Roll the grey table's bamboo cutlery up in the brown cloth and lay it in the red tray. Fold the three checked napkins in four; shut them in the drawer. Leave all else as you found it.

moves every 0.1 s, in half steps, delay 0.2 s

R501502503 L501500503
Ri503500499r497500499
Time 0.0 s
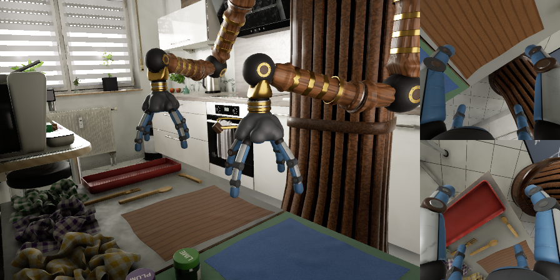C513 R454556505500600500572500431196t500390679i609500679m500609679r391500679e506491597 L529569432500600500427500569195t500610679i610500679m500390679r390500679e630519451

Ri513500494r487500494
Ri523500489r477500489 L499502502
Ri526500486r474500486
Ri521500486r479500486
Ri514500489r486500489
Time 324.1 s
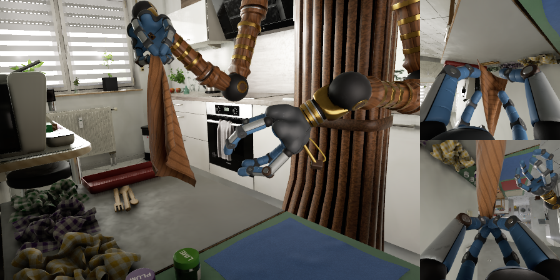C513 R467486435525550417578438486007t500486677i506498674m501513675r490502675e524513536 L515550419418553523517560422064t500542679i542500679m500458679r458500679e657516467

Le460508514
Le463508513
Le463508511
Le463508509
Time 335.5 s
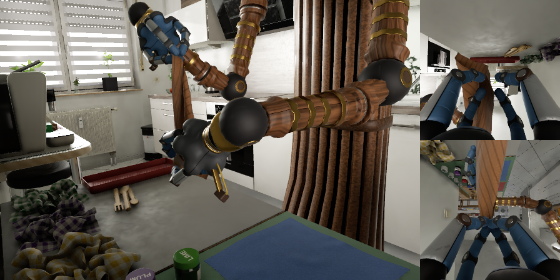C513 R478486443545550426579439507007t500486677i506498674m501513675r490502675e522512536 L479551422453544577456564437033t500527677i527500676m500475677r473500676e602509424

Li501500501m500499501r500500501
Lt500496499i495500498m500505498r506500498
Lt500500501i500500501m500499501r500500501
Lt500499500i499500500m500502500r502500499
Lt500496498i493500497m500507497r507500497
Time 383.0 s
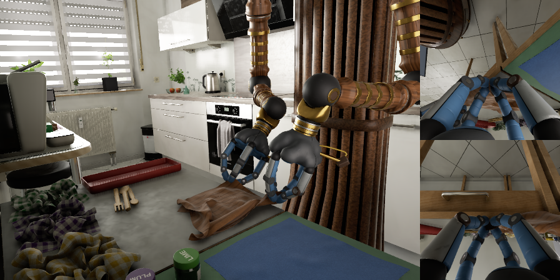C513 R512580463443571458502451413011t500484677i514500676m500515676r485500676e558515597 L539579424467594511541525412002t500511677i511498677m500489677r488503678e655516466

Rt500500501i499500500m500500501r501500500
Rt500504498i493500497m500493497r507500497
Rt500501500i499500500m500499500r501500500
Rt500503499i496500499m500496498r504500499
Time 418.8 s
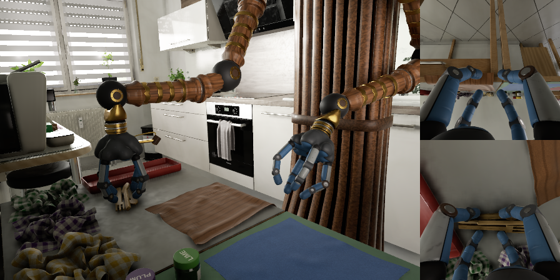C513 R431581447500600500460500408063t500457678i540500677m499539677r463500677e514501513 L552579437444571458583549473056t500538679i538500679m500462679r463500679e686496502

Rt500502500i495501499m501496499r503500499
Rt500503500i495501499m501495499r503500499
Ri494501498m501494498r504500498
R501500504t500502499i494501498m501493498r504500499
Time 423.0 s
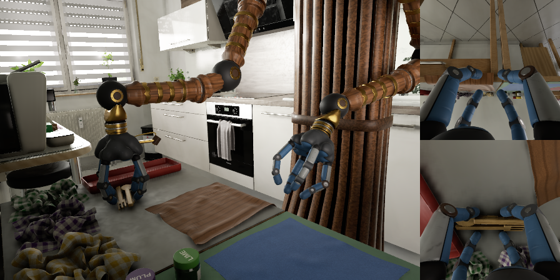C513 R431581447500600500460500408072t500454679i545500679m500546679r454500679e515501513 L552579437444571458583549473056t500538679i538500679m500462679r463500679e686496502

R502504502
R502504502
Ri501501500
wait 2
Rt500501500i499500500m500498500r502500500
Rt500504499i494500499m500493498r506500498
hold
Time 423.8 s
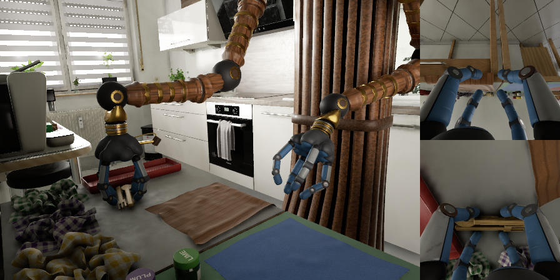C513 R431581447500600500460500408072t500454679i545500678m500546679r454500679e514501513 L552579437444571458583549473056t500538679i538500679m500462679r463500679e686496502

Rt500504499i495500499r505500499
Ri497500499
Rt500502500m500498500r503500500
Rt500502500i498500500
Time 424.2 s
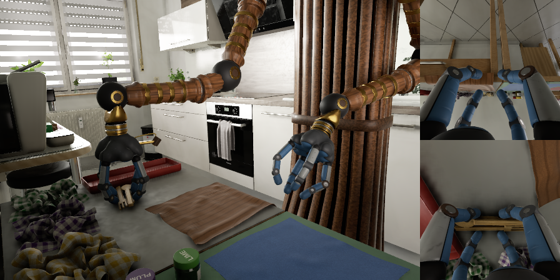C513 R431581447500600500460500408062t500458678i540500678m500540677r460500677e514501513 L552579437444571458583549473056t500538679i538500679m500462679r463500679e686496502

R500504502t500502500i498500500m500498500
R501500504t500502500i498500500r502500500
Rt500502500i498500500m500498500
R502500502t500502500i498500500r502500500
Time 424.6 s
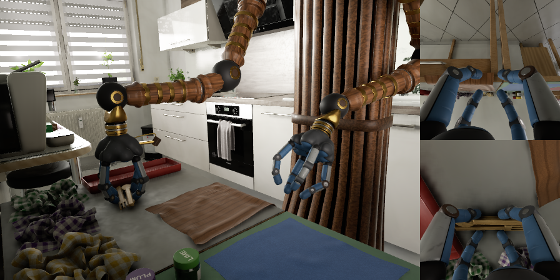C513 R431581447500600500460500408059t500459678i538500677m500538677r462500677e514501513 L552579437444571458583549473056t500538679i538500679m500462679r463500679e686496502

Rt500502500i498500500m500498500r503500500
Rt500503499i498500499r503500499
Rt500500501i501500501m501501501r500499500
Rm501502501r499499501
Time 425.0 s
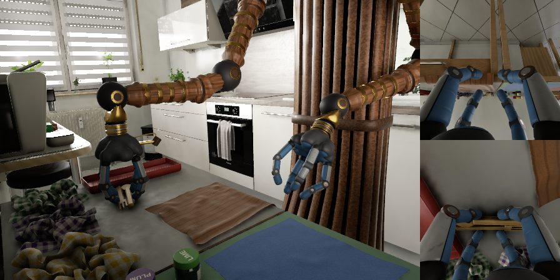C513 R431581447500600500460500408056t500461678i537500677m499536677r463500678e515501513 L552579437444571458583549473056t500538679i538500679m500462679r463500679e686496502

Ri502501501r498499501
Rt500500499i500501500m500499500r500499500
Rt500499500i501500501m500501501r499500501
R501504504i499500501m500499501
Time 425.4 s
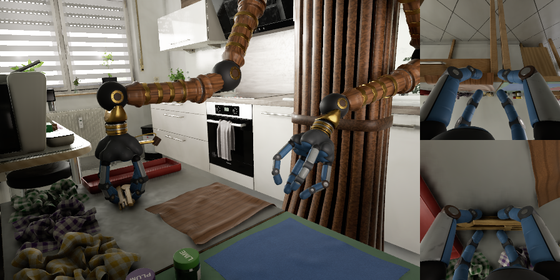C513 R431581447499600500460500408057t500461679i538500678m500538678r462500678e515501513 L552579437444571458583549473056t500538679i538500679m500462679r463500679e686496502

R501506504t500502499i497500499m500498499r503500499
Rt500504499i495500498m500495498r505500498
hold
R502504502
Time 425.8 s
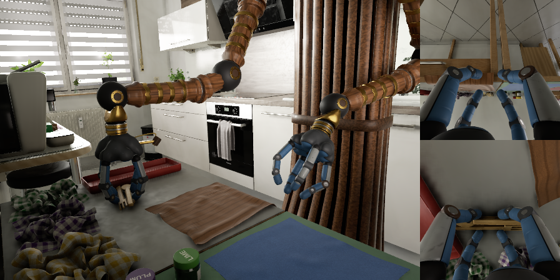C513 R431581447500600500460500408057t500461678i537500679m500537679r462500679e514501513 L552579437444571458583549473056t500538679i538500679m500462679r463500679e686496502

Rt500502500r502500500
Rt500502500
R502500502500500500500i499500500m500499500r502500500
Rt500502500i498500500m500498500
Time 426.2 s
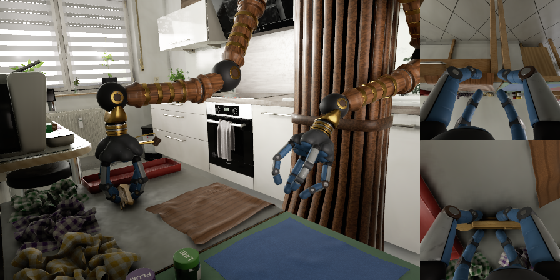C513 R431582447500600500460500408050t500464677i534500677m500534677r466500677e514501513 L552579437444571458583549473056t500538679i538500679m500462679r463500679e686496502

hold
R501500504t500502500i498500500m500498500r502500500
Ri498500500m500498500
Rt500498501i504500502m500504502r496500502
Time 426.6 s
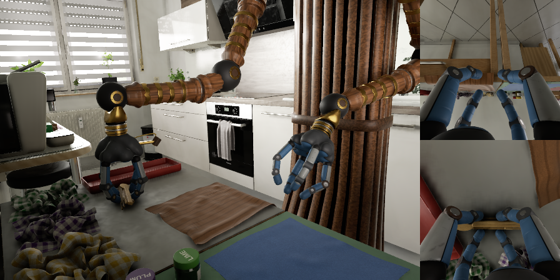C513 R431581447500600501460501408046t500466678i532500677m500532677r468500677e514501513 L552579437444571458583549473056t500538679i538500679m500462679r463500679e686496502

Rm500504502
Ri503500501m500502501r497500501
R502504502t500502500i497500499m500497499r504500499
Rt500504499i495500498m500495498r506500498
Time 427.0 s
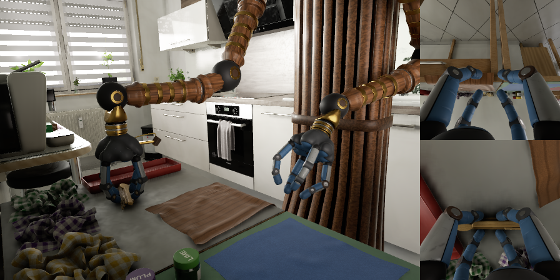C513 R431581447500600500460500408048t500466678i534500678m500533678r466500678e514501513 L552579437444571458583549473056t500538679i538500679m500462679r463500679e686496502

hold
R502504502i496500499m500497499
hold
R502504502
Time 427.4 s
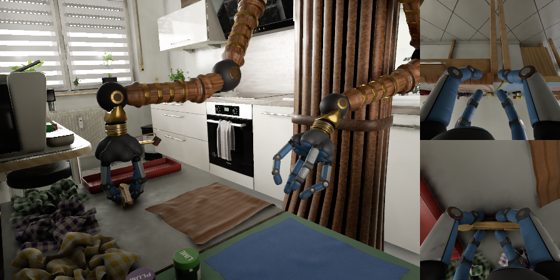C513 R431581447500600501460501408043t500468678i531500677m500530677r470500677e514501513 L552579437444571458583549473056t500538679i538500679m500462679r463500679e686496502

Rt500501500m501498500r502499500
hold
hold
hold
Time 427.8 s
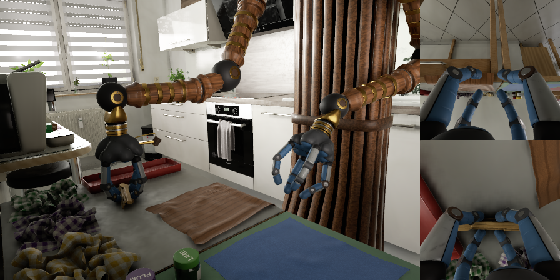C513 R431582447500600501460501408041t500468678i530500677m499529677r471500677e514501513 L552579437444571458583549473056t500538679i538500679m500462679r463500679e686496502

hold
R501500504
hold
R502498502
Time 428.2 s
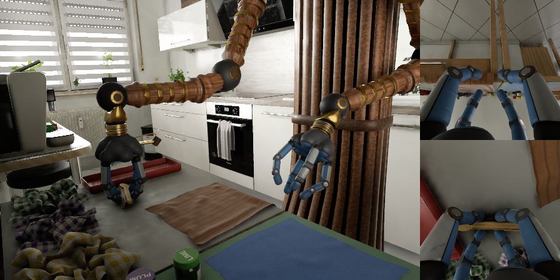C513 R431581447500600501460501408041t500468678i530500677m499529677r471500677e514501513 L552579437444571458583549473056t500538679i538500679m500462679r463500679e686496502

R502494502t500502499i497500499m500498499r502500499
R502492502
R501492504
R501492504t500501500i499500500
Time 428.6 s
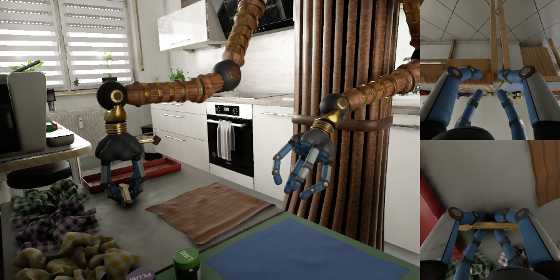C513 R431580447500600500460500408039t500470677i528500677m500528677r473500677e515501513 L552579437444571458583549473056t500538679i538500679m500462679r463500679e686496502

R502490502
hold
Ri499500500m500499500r501500500
R501500504t500499502i503500503m500503503r497500503
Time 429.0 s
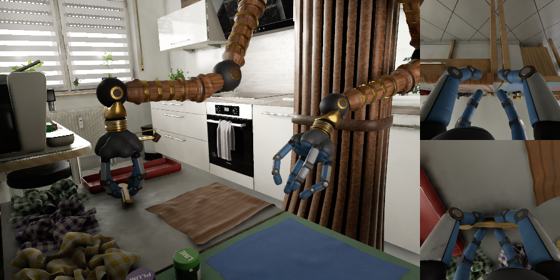C513 R432578447500600500460500408037t500471677i527500677m500527676r473500676e515501513 L552579437444571458583549473056t500538679i538500679m500462679r463500679e686496502

Rt500499501i501500501m500501501r499500501
R502498502t500498502i503500502m500503502r497500502
R502498502t500500501i501500501m500501501
hold
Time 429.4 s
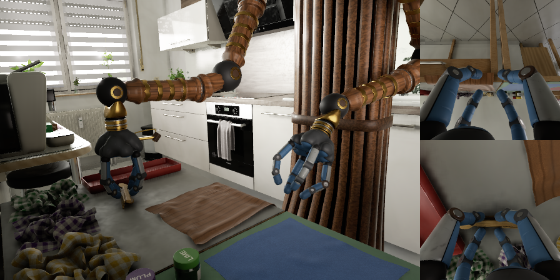C513 R432578447500600500460500408040t500470678i529500678m500529678r472500678e515501513 L552579437444571458583549473056t500538679i538500679m500462679r463500679e686496502

hold
hold
Rt500497500i503500500m500503500r497500500
R501502504t500491500i509500500m500509500r491500500
R501504504t500491500i509500500m500509500r490500500
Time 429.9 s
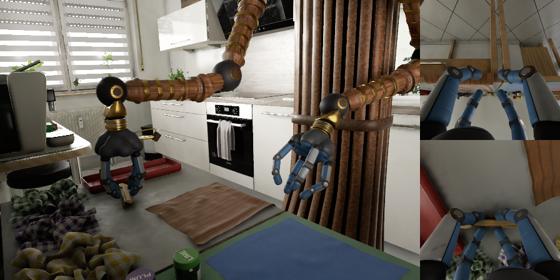C513 R432578447500600500460500408041t500470679i530500679m500530679r470500679e515501513 L552579437444571458583549473056t500538679i538500679m500462679r463500679e686496502

R502506502r493500500
R502508502
R502508502
R501510504m500502501
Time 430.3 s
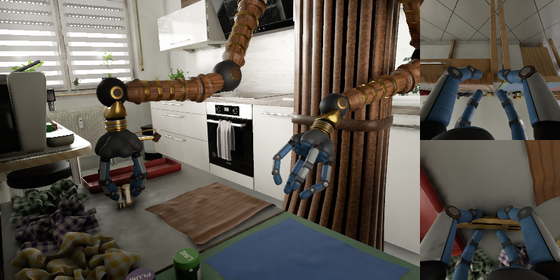C513 R432579447500600501460500408058t500461679i539500679m500538679r461500679e515501513 L552579437444571458583549473056t500538679i538500679m500462679r463500679e686496502

R501510504m500503501
R503512505m500504501
hold
Rm500506502
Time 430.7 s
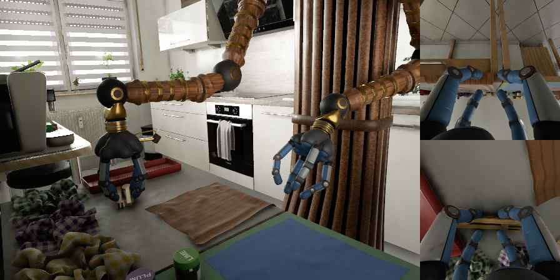C513 R431579447499600500460500408057t500460679i539500679m500537678r460500679e515501514 L552579437444571458583549473056t500538679i538500679m500462679r463500679e686496502

Rm500506503
hold
Rm500507504
hold
R503508505m500508504
R503508505m500509504
R503506505
Rm499509504
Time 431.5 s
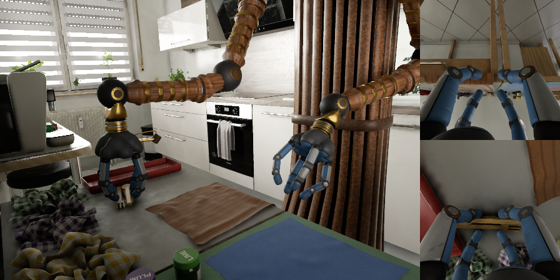C513 R431579447499600499460499408058t500460679i539500679m500538678r460500679e515501514 L552579437444571458583549473056t500538679i538500679m500462679r463500679e686496502

Rm499509504
Rm499510504
hold
hold
R502506502t500502499i497500499m500502501r502500499
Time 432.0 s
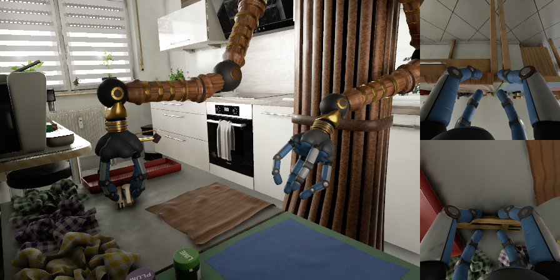C513 R431579447499600500460499408058t500460679i539500679m500538679r460500679e515501514 L552579437444571458583549473056t500538679i538500679m500462679r463500679e686496502

Rt500505498i493500498m500495499r507500498
R503504503t500506498i491500497m500493498r508500497
hold
Rt500503499i496500498m500495498r504500499
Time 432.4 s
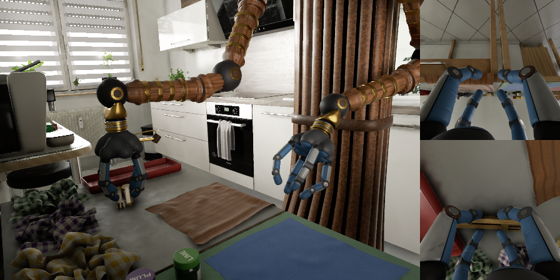C513 R431579447499600500460499408053t500464678i535500678m500536678r464500678e515501514 L552579437444571458583549473056t500538679i538500679m500462679r463500679e686496502

R501502504i498500499m500497499
Ri499500500m500499500
Rt500501500i499500500m500499500r501500500
Rt500501500i499500500m500499500r501500500
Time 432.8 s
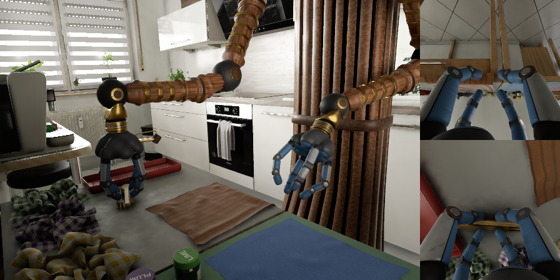C513 R432580447500600500460500408044t500467677i530500676m500530676r469500676e515501514 L552579437444571458583549473056t500538679i538500679m500462679r463500679e686496502

Rt500501500i499500500
Rt500501500i498500500m500499500r501500500
Rt500501500m500499500r501500500
Rt500497502i505500503m500506503r495500503
Rt500499501i501500501m500501501r499500501
R502502502t500502499i497500499m500497499r503500499
Rt500504499
R501504504m500496499r504500499
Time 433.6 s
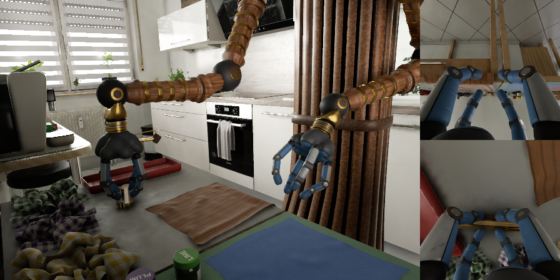C513 R432579447500600500460500408044t500467678i530500678m500531677r469500677e515501513 L552579437444571458583549473056t500538679i538500679m500462679r463500679e686496502

R501504504
Ri499500500
Rt500501500i498500500m500499500r501500500
Rr501500500
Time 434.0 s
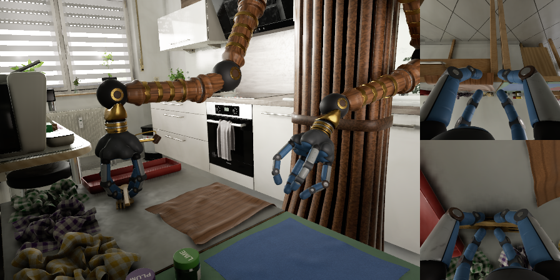C513 R432580447500600500460500408036t500471677i526500676m500526676r474500676e515501514 L552579437444571458583549473056t500538679i538500679m500462679r463500679e686496502

Rt500501500m500499500
Ri498500499m500499500r501500500
Rt500501500i498500500
Rm500499501r501500501
Rr501500500
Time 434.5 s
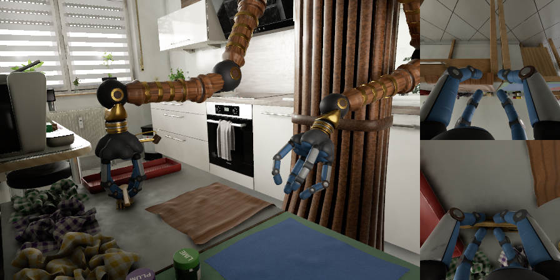C513 R432580447500600500460500408034t500472677i525500676m500525675r475500676e515501514 L552579437444571458583549473056t500538679i538500679m500462679r463500679e686496502

R502504502t500501499m500499500r501500500
Rt500501500
Ri500501500
hold
Ri499501500
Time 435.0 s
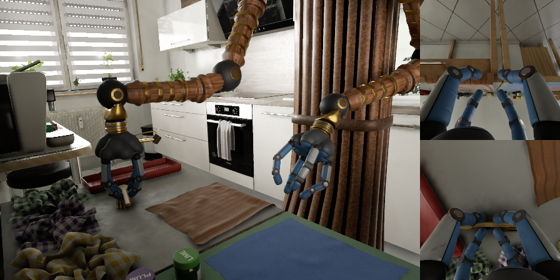C513 R432580447500600500460500408031t500473677i523499676m500524675r476500675e515501514 L552579437444571458583549473056t500538679i538500679m500462679r463500679e686496502

hold
Ri499501499
hold
hold
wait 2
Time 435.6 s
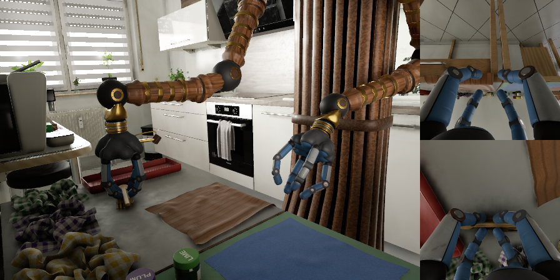C513 R432580447500600500460500408031t500474677i524499676m500524675r476500675e515501514 L552579437444571458583549473056t500538679i538500679m500462679r463500679e686496502

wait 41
Ri500501500m500501501r500500501
Ri499501500m500500501
hold
hold
hold
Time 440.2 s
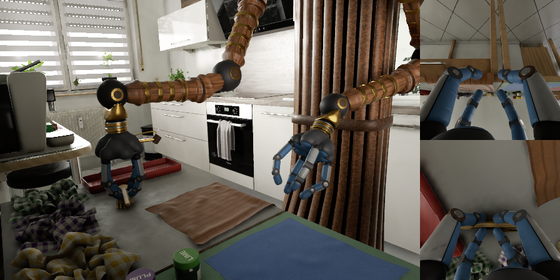C513 R431580447499600500460500408030t500474677i524499676m500524676r476500676e515501514 L552579437444571458583549473056t500538679i538500679m500462679r463500679e686496502

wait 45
Ri500501500m500501500
Ri499501499
hold
Rm499500500
hold
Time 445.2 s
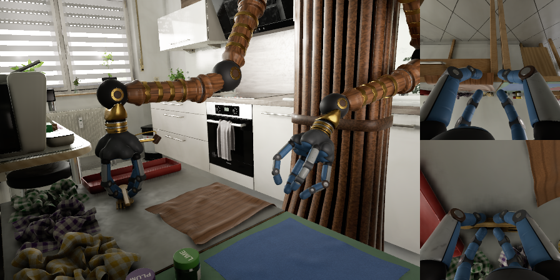C513 R431580447499600500460500408031t500474677i524500676m500524676r477500676e515501514 L552579437444571458583549473056t500538679i538500679m500462679r463500679e686496502

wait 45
Ri499500500m500501501
Rm500500501
hold
hold
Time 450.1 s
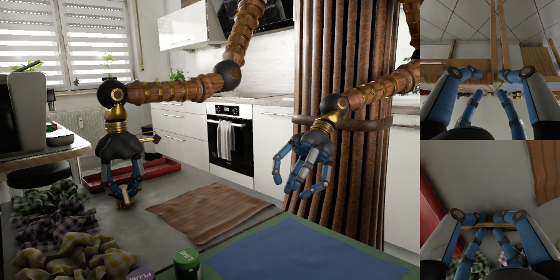C513 R431580447499600501460500408031t500474677i524500676m500524676r477500676e515501513 L552579437444571458583549473056t500538679i538500679m500462679r463500679e686496502

hold
Rm500501500
hold
hold
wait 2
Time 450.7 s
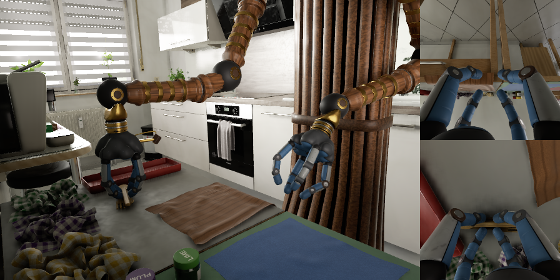C513 R431580447499600500460500408030t500474677i524499676m500523676r477500676e515501513 L552579437444571458583549473056t500538679i538500679m500462679r463500679e686496502

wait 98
R501500504
hold
R502498502t500502499i498501499m500499500r501500499
R502494502
R502492502t500501500r501500500
R502492502i499500500m500499500
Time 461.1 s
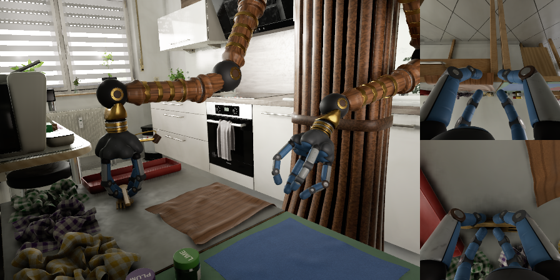C513 R432579447500600501460500408029t500475677i523500676m500523676r477500676e515501514 L552579437444571458583549473056t500538679i538500679m500462679r463500679e686496502

R502494502t500500502i502500503m500502503r498500503
Rm500502503r499500503
Rt500502501i500500502m500500502r500500502
R501500504t500503501i497500501m500497501r503500501
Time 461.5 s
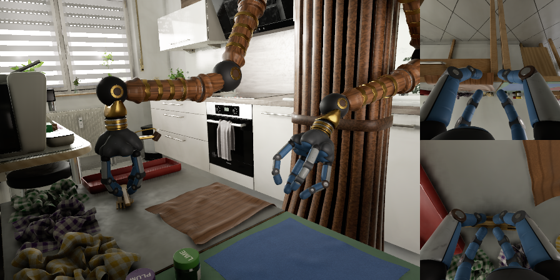C513 R432578447500600500460500408030t500475678i524500678m500525678r476500678e515501514 L552579437444571458583549473056t500538679i538500679m500462679r463500679e686496502

Rt500504500i496500500m500496500r504500500
Rt500504500i495500500m500495500r505500500
Rt500505500i495500500m500495500r505500500
Rt500504500i495500500m500495500r505500500
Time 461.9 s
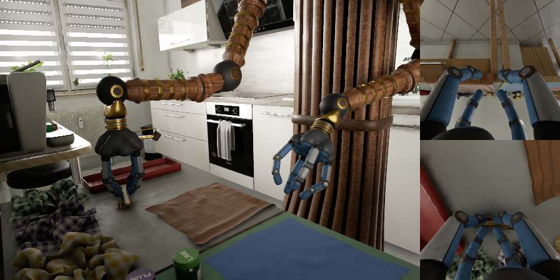C513 R432578447500600500460500408024t500479679i521500679m500522679r479500679e515501514 L552579437444571458583549473056t500538679i538500679m500462679r463500679e686496502

Rt500504500i495500500m500495500r505500500
Rt500497501i504500500m500503500r497500500
Rt500490500i511500499m500511499r489499499
Rt500485500i519500499m501519499r481499499
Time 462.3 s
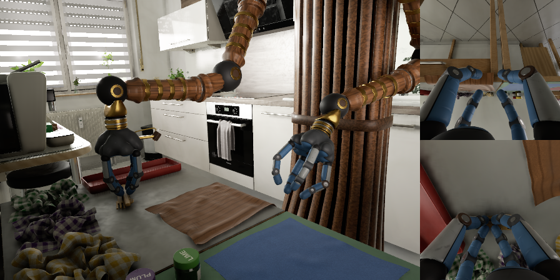C513 R432577447500600500460500408015t500483679i517500679m500517679r483501679e515501514 L552579437444571458583549473056t500538679i538500679m500462679r463500679e686496502

R500500502t500483500i519500500m500519500r481500500
Rt500483500i518500500m500517500r482500500
Rt500483500i516500501m500516501r483500501
Rt500484500i516500501m500516501r484500501
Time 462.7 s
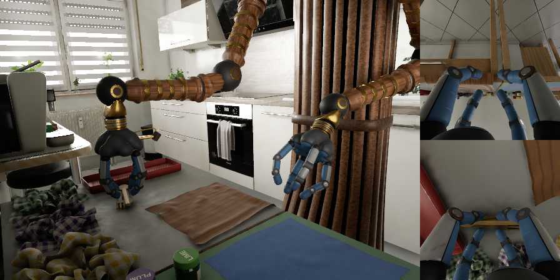C513 R432578447500600500460500408051t500465679i535500678m500535678r465500678e515501514 L552579437444571458583549473056t500538679i538500679m500462679r463500679e686496502

Rt500489500i511500500m500511500r489500500
Rr494500500
hold
Rm500501500
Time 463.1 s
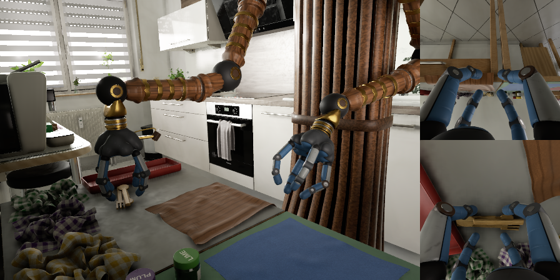C513 R432578447500600500460500408086t500447679i553500679m500552679r447500679e515501513 L552579437444571458583549473056t500538679i538500679m500462679r463500679e686496502

hold
R502500502
hold
R502498502
R502498502
hold
R502500502
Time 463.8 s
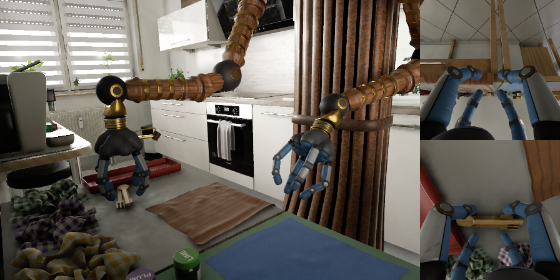C513 R432577447500600500460500408087t500446679i553500679m500553679r447500679e515501513 L552579437444571458583549473056t500538679i538500679m500462679r463500679e686496502

hold
R502498502
hold
R502500502
R502500502
hold
R502498502
hold
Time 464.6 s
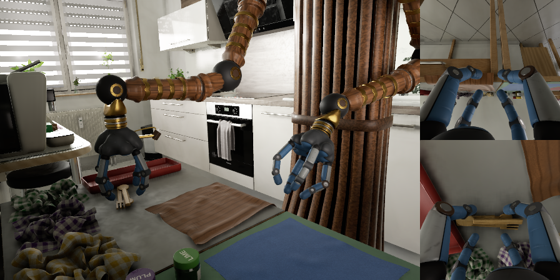C513 R432577447500600500460500408087t500446679i553500679m500553679r447500679e515501513 L552579437444571458583549473056t500538679i538500679m500462679r463500679e686496502

R502500500
hold
R500498502
hold
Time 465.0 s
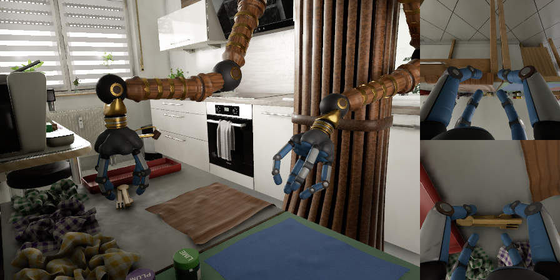C513 R432577447500600500460500408087t500446679i553500679m500553679r447500679e515501513 L552579437444571458583549473056t500538679i538500679m500462679r463500679e686496502

R502498502
hold
hold
hold
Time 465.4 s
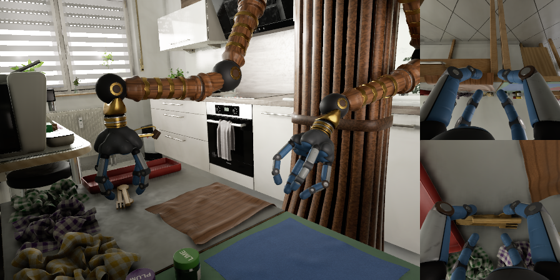C513 R432576446500600500460500408087t500446679i553500679m500553679r447500679e515501513 L552579437444571458583549473056t500538679i538500679m500462679r463500679e686496502

R499504506
R496506507
R494510507
R494512507
R499514506
